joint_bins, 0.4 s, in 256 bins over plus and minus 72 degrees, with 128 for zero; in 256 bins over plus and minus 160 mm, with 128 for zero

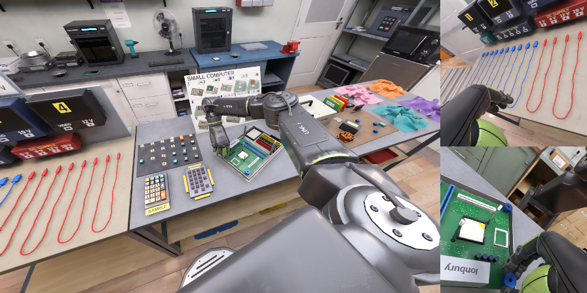R joints 84 29 -108 55 -63 102 31, 480 -259 37, 0 0 -100, -99 13 0, 13, tips 14 29 124, 25 56 126, 6 58 125, -10 40 61, -21 39 55. L joints -11 66 41 129 55 -104 48, 349 470 219, 0 0 -100, -82 -57 1, 96, tips 15 12 123, 21 -106 124, 4 -106 125, -13 -107 122, -28 -104 102. Torso joints 464. Base. Head -28 48. Camera 92 -36 572, 59 -32 -74, -47 -88 0

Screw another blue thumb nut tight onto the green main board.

124 147 137 139 146 101 184 0 129 131 127 127 126 126 128 127 127 128 129 126 128 129 126 128 128 128 128 128 128 128 255 128 128 128 128 128 128 128 128 128 128 128 128 128 128 128 128 128 128 128 128 128
